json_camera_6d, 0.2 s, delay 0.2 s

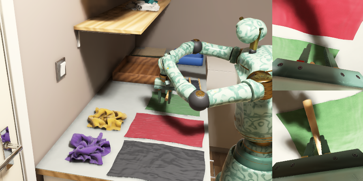R 194 8 1739, -3 92 40, 97 12 -20, 18. L 151 55 1566, -3 92 39, -97 -11 20, 40. Base. Camera 740, 3 -92 -39
{"right": {"position": [0.194, 0.008, 1.739], "rotation": [0.232, -0.383, 0.894, 0.972, 0.119, -0.201], "gripper": 0.018}, "left": {"position": [0.151, 0.055, 1.566], "rotation": [-0.230, 0.375, -0.898, -0.973, -0.113, 0.202], "gripper": 0.040}, "base": [0.000, 0.000, 0.000]}

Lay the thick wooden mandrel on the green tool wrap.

{"right": {"position": [0.181, 0.035, 1.723], "rotation": [0.231, -0.380, 0.896, 0.972, 0.124, -0.199], "gripper": 0.014}, "left": {"position": [0.151, 0.054, 1.566], "rotation": [-0.230, 0.376, -0.898, -0.973, -0.113, 0.202], "gripper": 0.040}, "base": [0.000, 0.000, 0.000]}
